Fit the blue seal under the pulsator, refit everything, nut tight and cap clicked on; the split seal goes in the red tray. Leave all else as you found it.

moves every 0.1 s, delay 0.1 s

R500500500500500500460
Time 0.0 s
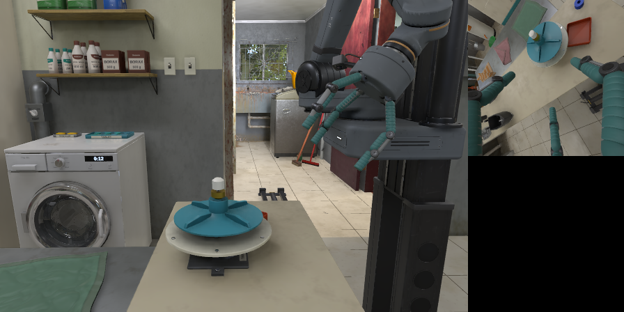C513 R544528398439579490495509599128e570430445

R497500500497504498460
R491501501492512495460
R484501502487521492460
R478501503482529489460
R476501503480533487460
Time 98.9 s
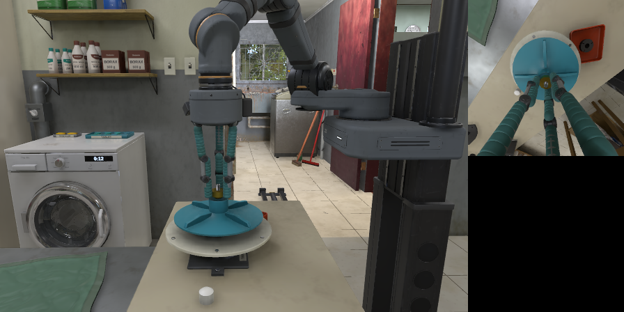C513 R492551403501600500529500596027e523447443

R500500500500555501500
R500500500501555501500
R500500500501555501500
R500500500501555501500e501502501
R500500500501555501500
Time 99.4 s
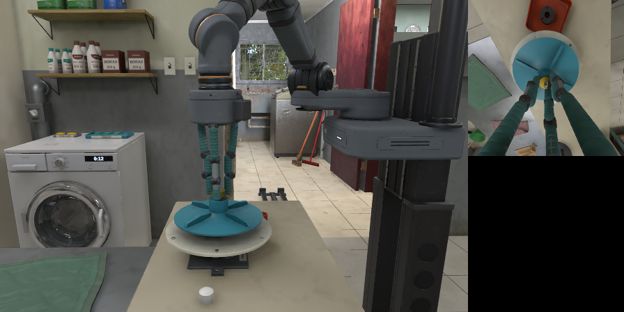C513 R492551403500600499597500523027e524447444

R500500500501555501500
R500500500502555501500
R500500500502556500500
R500500500501555500500
R500500500501555500500
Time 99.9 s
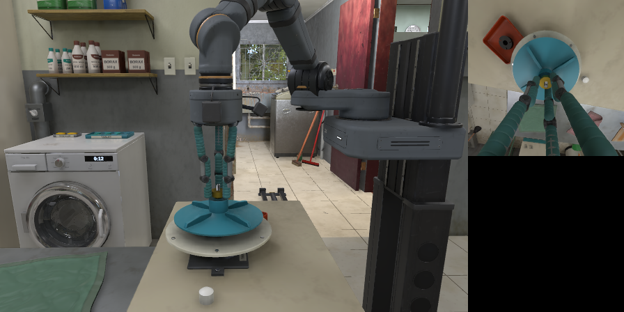C513 R492551403500600499569500427027e524447443

R500500500501555500500
R500500500501556500500
R500500500501555500500
R500500500501555500500
R500500499501556500500
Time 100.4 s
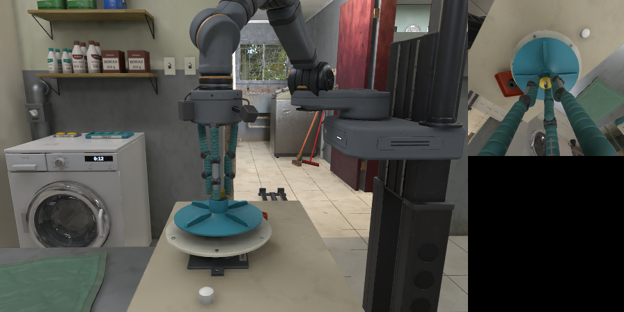C513 R492551403500600499482499402027e524446443

R500500499501556500500
R500500499501555500500
R500500499501555500500
R500500499501555500500
R500500499501555500500
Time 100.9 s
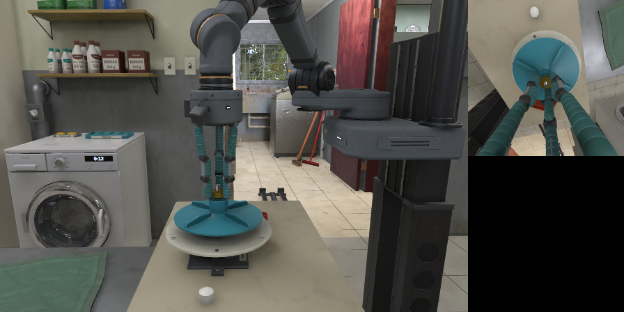C513 R492551403500600499406500466027e524445442

R499500499501555500500
R499500499501555500500e499502499
R499500499501551500512
R499499500501531500500
R500499500501512499500
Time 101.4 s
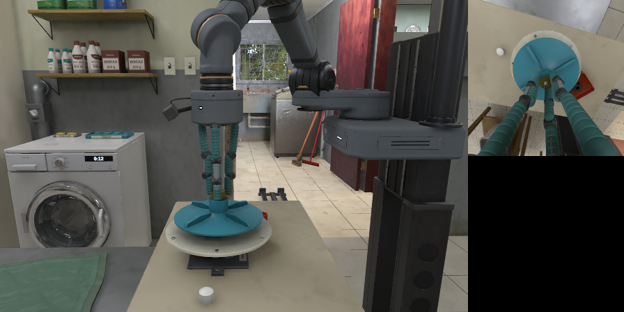C513 R492551403500600499421500562028e524445442

hold
R501500500500496500500
R500500500500477500500
R500501500500456500500
R500501500500446500500
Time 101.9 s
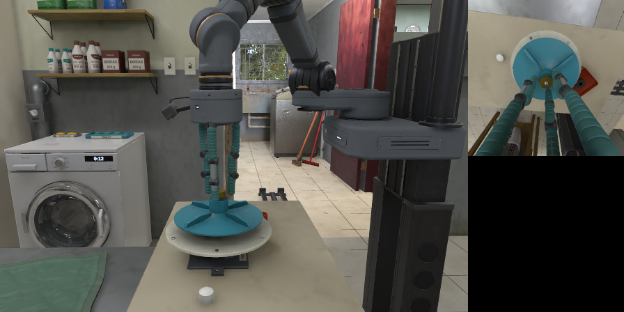C513 R492551403500600500414500551039e524445441

R500500500500445500500
R500499501500445499500
R500500500500445499500
R500501500500445499500
R500500500500445500500
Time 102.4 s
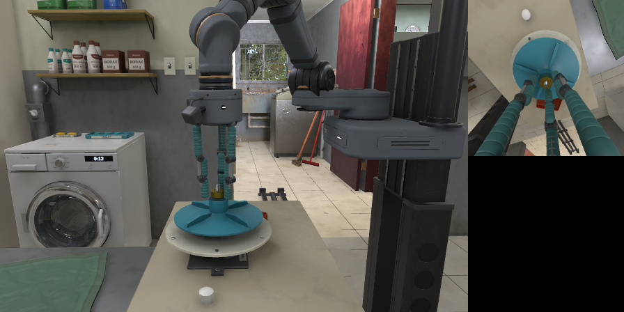C513 R492551403500600500408500461039e524446442

R500499500499445500500
R500500500499445499500
R500500500500445499500
R499500500500445500500
R500500500500446500500
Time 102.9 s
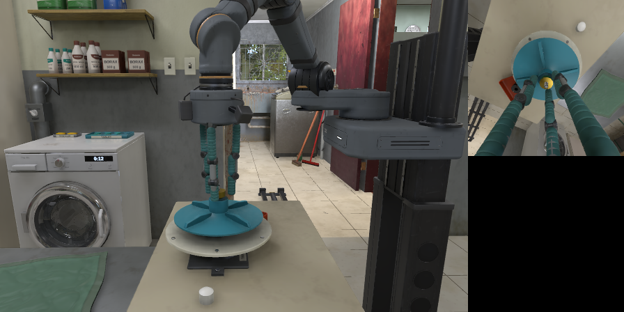C513 R492551403500600500498500400039e524446442

R500500500500445499500
R500500500500444499500
R500500500500445499500
R500500500500445500500
R500500500500446500500
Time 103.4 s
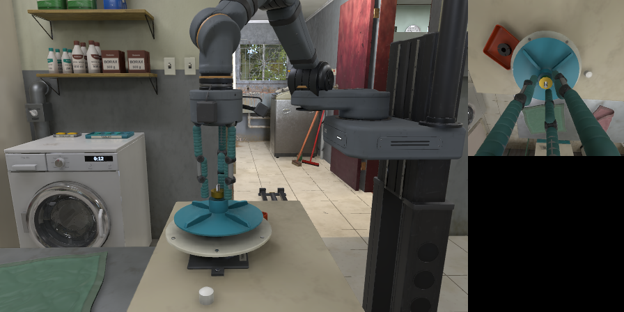C513 R492551403500600500585500448039e524446443

R500500500500445499500
R500500500500445499500
R500500500500445500500
R500500500500445500500
R501500500500445499500e499504502
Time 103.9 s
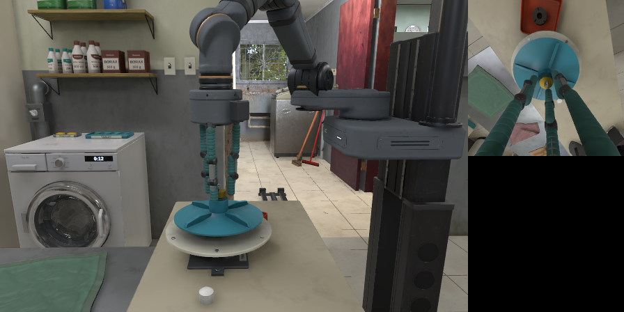C513 R492551403500600500593500538039e524447443

R500500500500445499500
R499500500500445500500
R500500500500445500500
R500500500500445500500
R500500500500449499500
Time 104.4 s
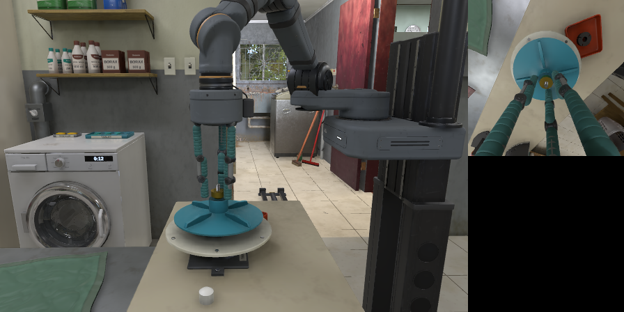C513 R492551403500600500514500599039e524448444

R500500500500468499500
R500500500500489500500
hold
R500500500500501500461
hold
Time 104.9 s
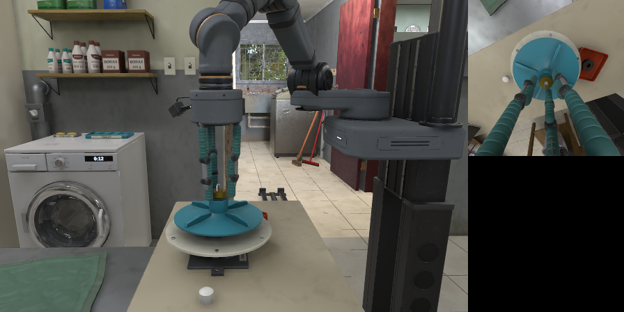C513 R492551403500600500465500594039e524448444

hold
hold
hold
hold
hold
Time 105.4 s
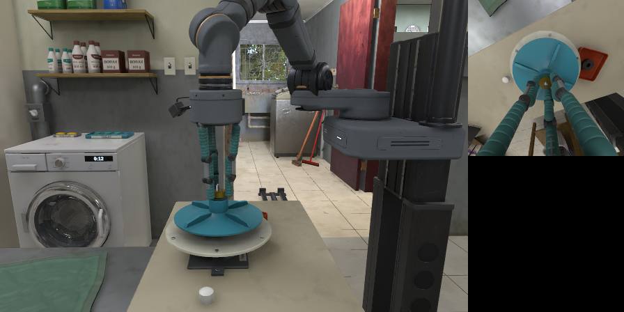C513 R492551403500600500466500594028e524448444

hold
hold
hold
R500500499500513500500
R500500499500527501500
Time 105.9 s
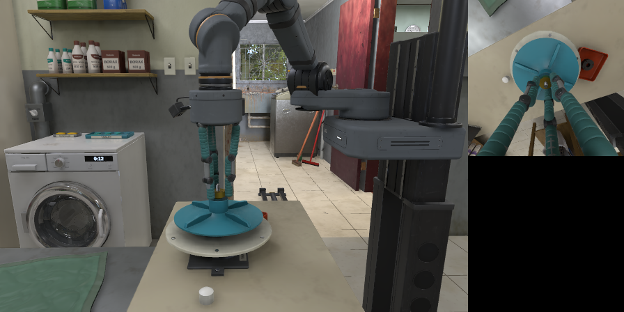C513 R492551403500600500466500594027e524448444

R500500499500537501500
R500500499500543501500
R500500499500546501500
R500500499500546501500
R500500499500540501500
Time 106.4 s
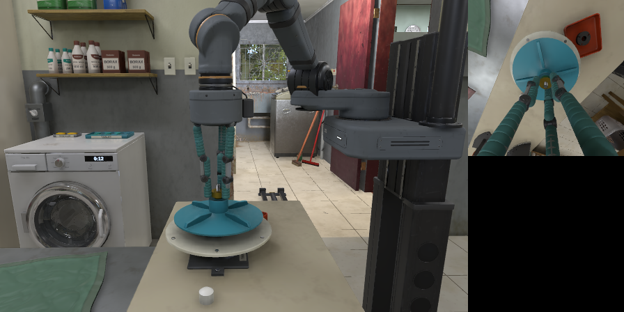C513 R492551403500600500534500594027e524447443

R500500499500534501500
R500500499501531501500
R500500499501530501500
R500500500501530501500
R499500500501531501500
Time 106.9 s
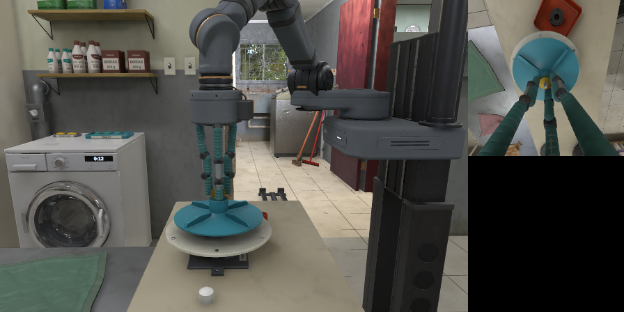C513 R492551403500600500585500553027e524447443

R499500500501531501500e501501501
R500500500501531501500
R500500500501530501500
R500500500501530501500
R500499500501531501500
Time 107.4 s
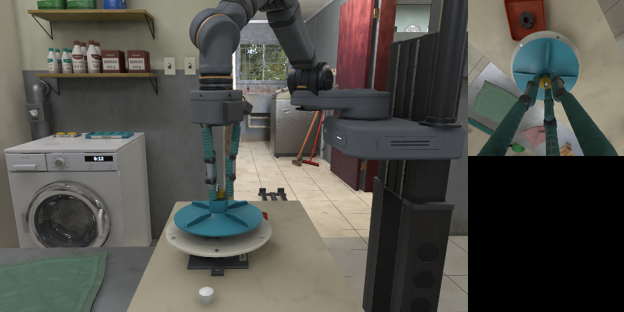C513 R492551403500600499600500498027e524447443

R500499500501531501500
R500499500501530501500
R500499500501531501500
R500499500501531500500
R500499500501530500500
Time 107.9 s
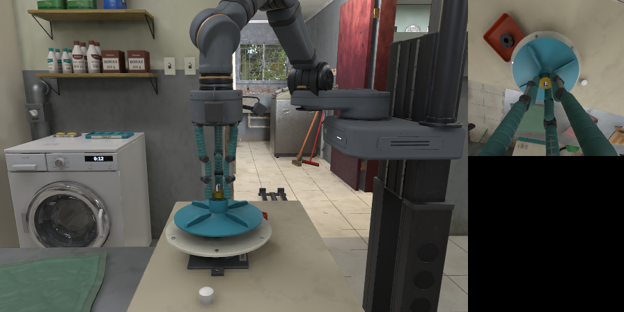C513 R492551403500600499583500444027e524447443

R500500500500490500500
hold
hold
hold
hold
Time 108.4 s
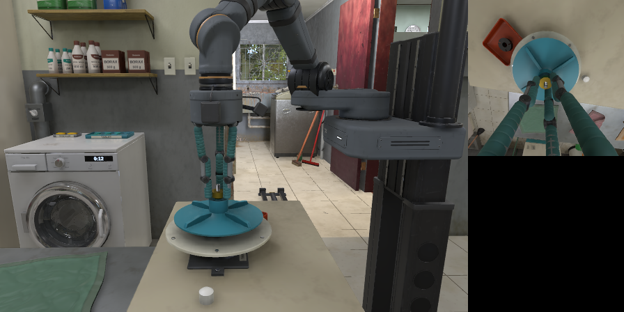C513 R492551403500600500581500441027e524447443

R500500500500522500500
R500500500500545500500
R500500500500555501500
R500500500500557501500
R500500500500558500500
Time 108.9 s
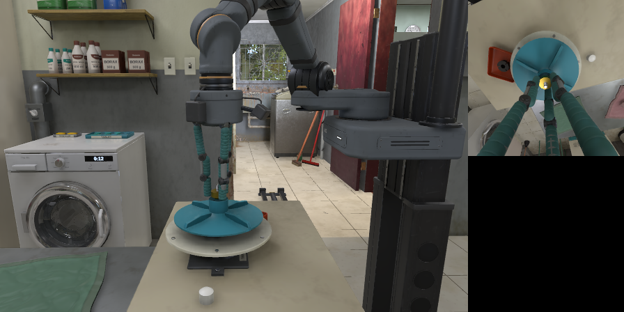C513 R492551403499600500534500406027e524446443

R501500500500560500500
R501500500500561500500
R501500499500561501500
R500500499500561501500
R499500500500556500500
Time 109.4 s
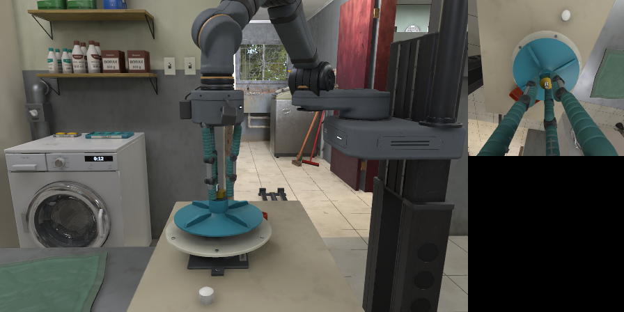C513 R492551403499600500438499421028e524445442

R501500500500538499500
R501499499500520500500
hold
hold
R500499499499502500518
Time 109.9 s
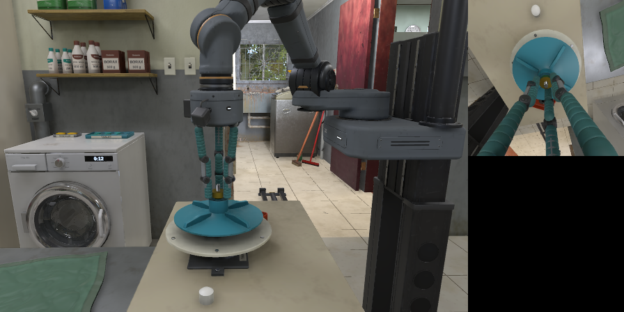C513 R492551403500600501411500454027e524445441

R500500499
hold
hold
hold
R500500501
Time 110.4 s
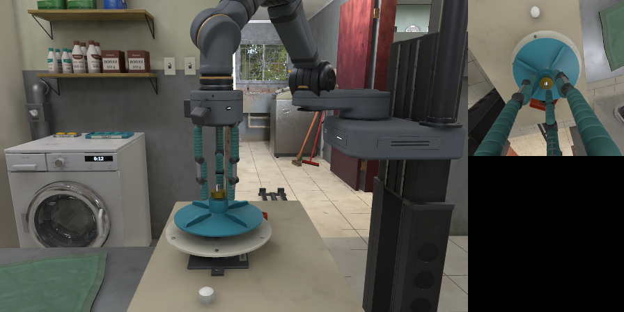C513 R492551403500600500410500456045e524445441

hold
hold
R500499500
R500493500500499500500
R500486499500497500500
R500478494500495500500
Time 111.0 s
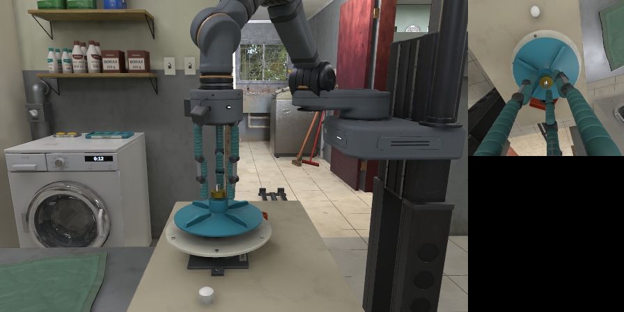C513 R492549403500600500411500454045e525444442

R499473487500493500500
R497479472501491500500
R496490458501490500496
R495500449500489500500
R496508447500489500500
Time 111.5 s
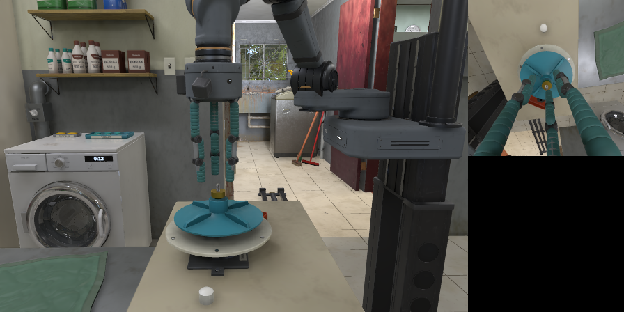C513 R491539392500600500418500443044e526445435

R496519452500489500500
R496530457500488501500
R497541466499488501500
R498547476499489501500
R498548486499490501500
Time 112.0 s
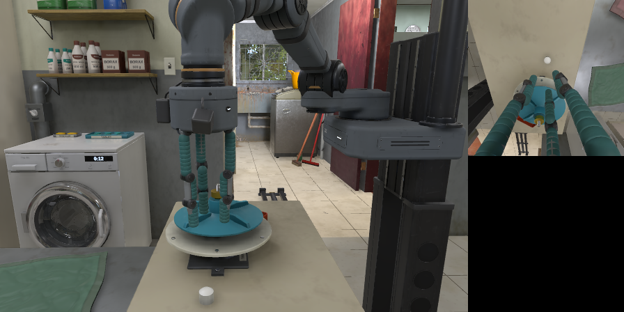C513 R489551368500600501433501426041e523463414

R498544493498491500500
R498532497498493500500
R499520499499495501500
R500509500
R500504501
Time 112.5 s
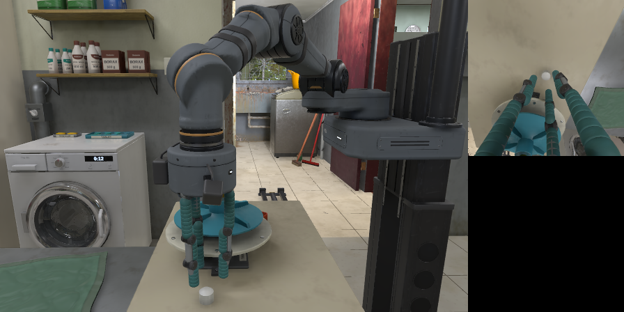C513 R489572363499600500445500417041e521476408

hold
hold
hold
R501505499
R500511499
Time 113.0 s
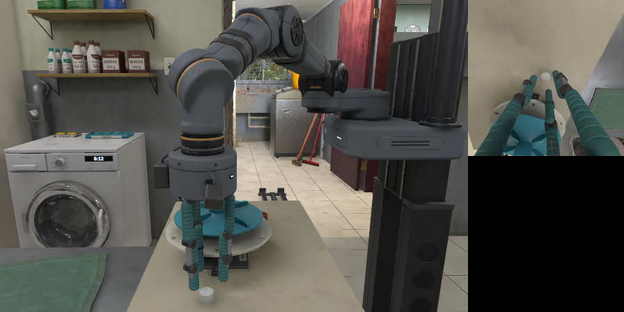C513 R488572364499600500445500417041e520476408

R499516500500500499500
R499517500e496515499
R500515500e498513501
R500511500
R499506500
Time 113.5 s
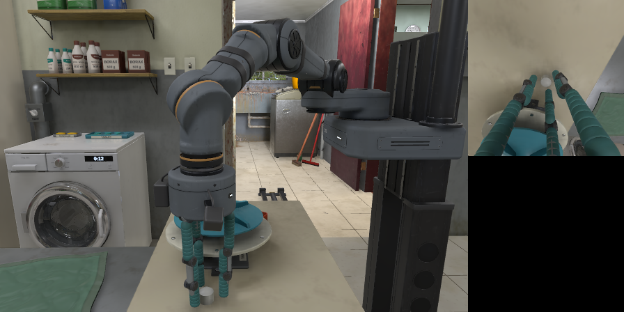C513 R489580363500600500445500417041e519483408

hold
hold
R500499500500500500460
hold
hold
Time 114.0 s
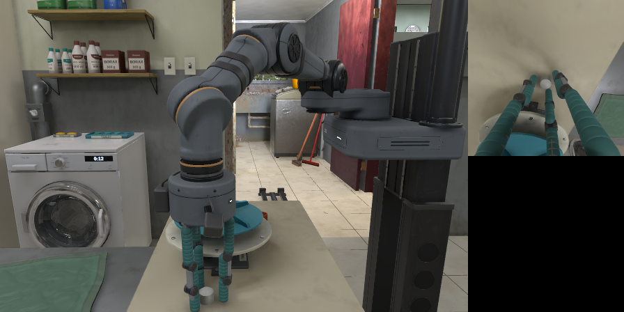C513 R488581363500600500445500417039e519483407

hold
hold
hold
hold
hold
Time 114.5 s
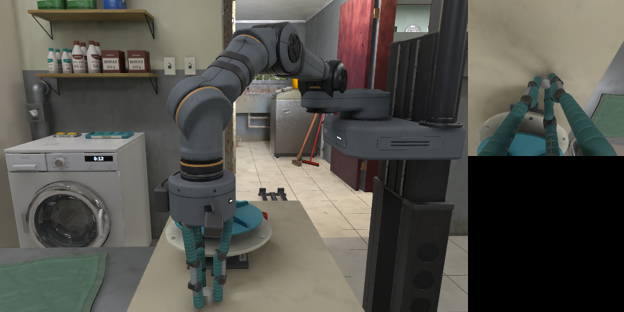C513 R488581363500600500445500417023e519483407

hold
hold
hold
hold
R500495500
R500488500
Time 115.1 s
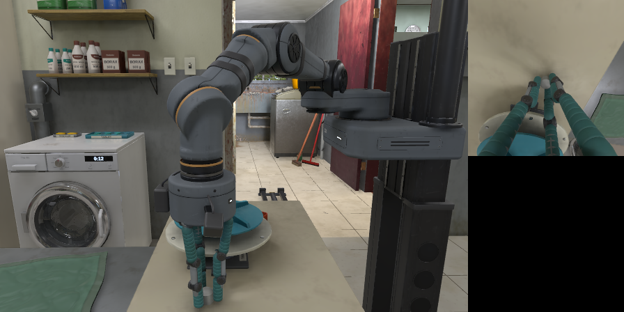C513 R488581363500600500445500417022e519483408

R500476501
R500466501
R501457502
R501453504
R501452509
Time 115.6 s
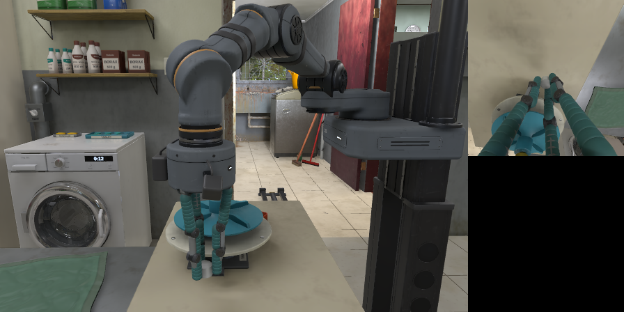C513 R488566364500600500445499417022e520474410

R502454515
R502458523
R503463531
R504473539
R504483545
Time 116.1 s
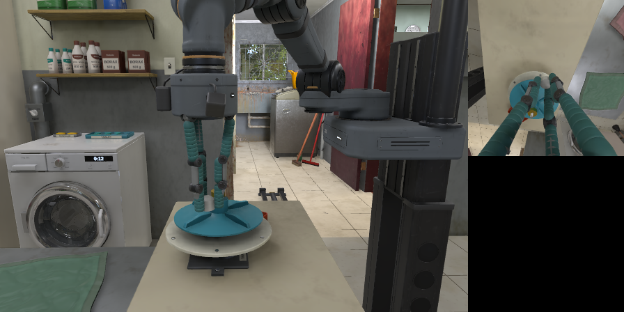C513 R489541376499600499445499417022e524452425

R504492548
R504498547
R504504540
R504509531
R502512519
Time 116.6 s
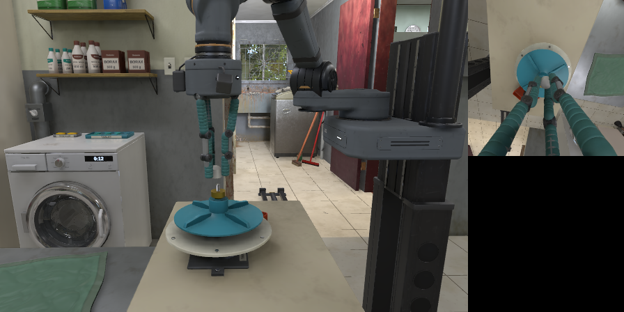C513 R492539399500600500445499417022e527442443

R501511509
R500507503
hold
hold
hold
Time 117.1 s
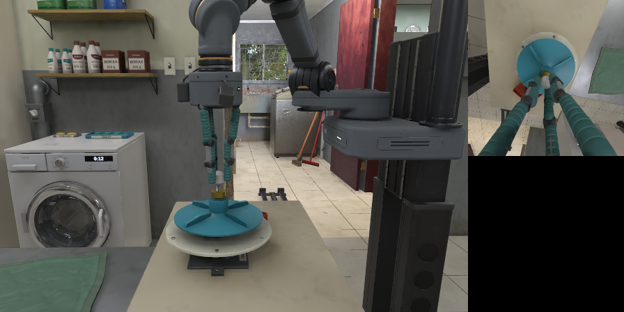C513 R492543403500600500445500417022e526442443

R500502500
R500505500
R500506500
R500506500
R500507500
R500507500
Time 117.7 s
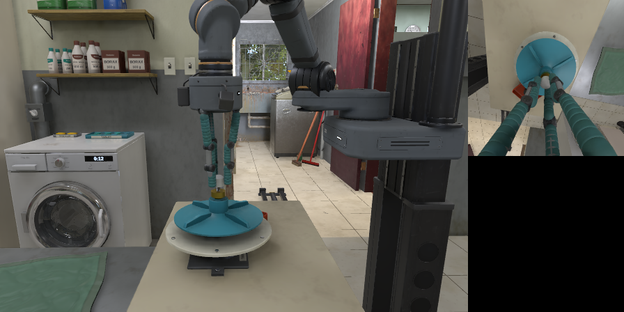C513 R492545403500600500445500417022e525443443

R500507500
R500511500
R500514500
R500516500
hold
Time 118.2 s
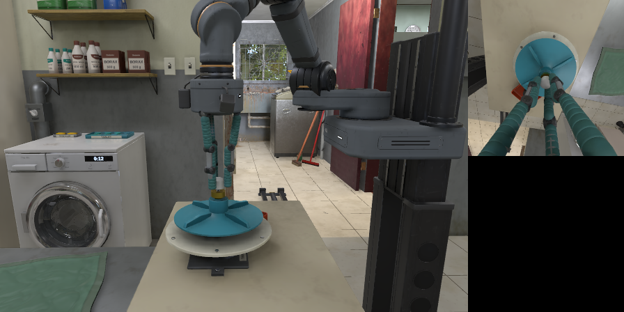C513 R492546403499600499445499417022e525444443

R500516500
hold
hold
R500511500
R500507500
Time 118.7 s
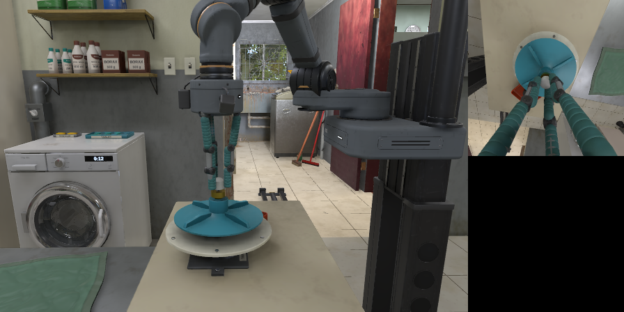C513 R492546403499600500445499417022e525444442

R500503500
R501499500
hold
R501498500
hold
hold
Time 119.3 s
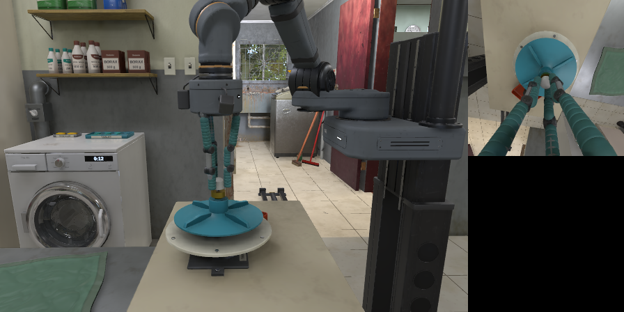C513 R492546403500600501445500417022e525444443

R501499500499500500533
hold
R500500500
R499500500
R499496500
R500490500
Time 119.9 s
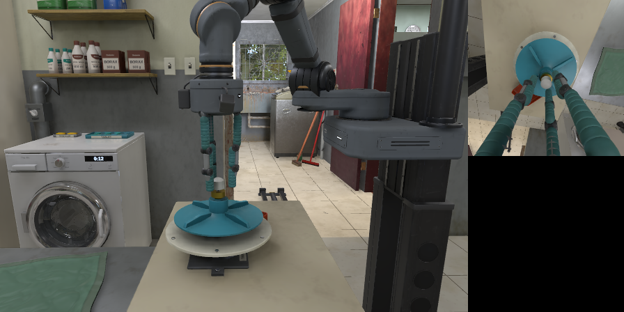C513 R492546403500600500445500417049e526443443

R500480500499500502500
R499470499497500505500
R496462497494500508500
R493459495493500511500
R491462494493500511500
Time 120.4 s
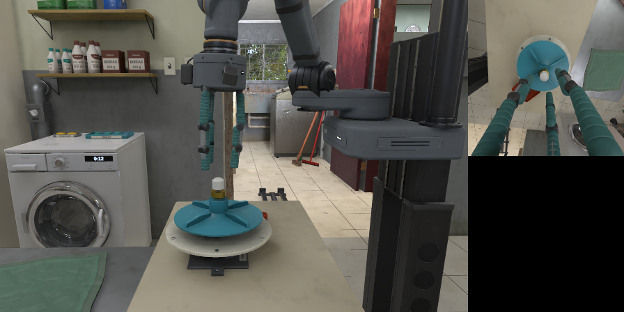C513 R491533402493600495445492417056e531437449

R491468494494500508500
R492477495496500506500
R495487496498500504500
R498495498
R499499499
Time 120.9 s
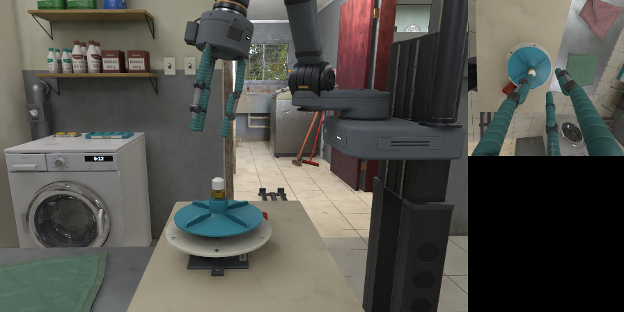C513 R487517400478596485447475419055e538432456

hold
hold
hold
hold
hold
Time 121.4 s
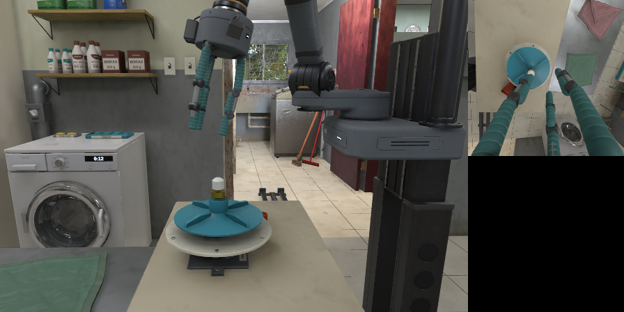C513 R487517400478596485447476419056e538432456

hold
hold
hold
hold
hold
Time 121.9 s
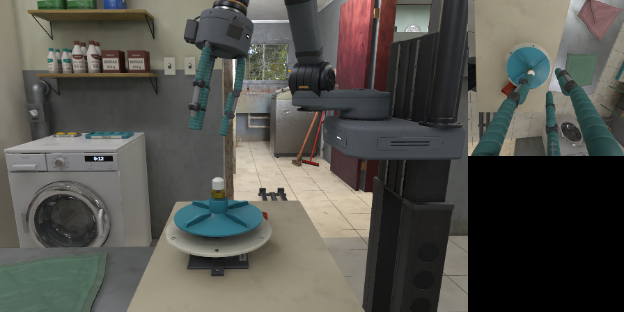C513 R487517400478596485447476419056e538432456

done
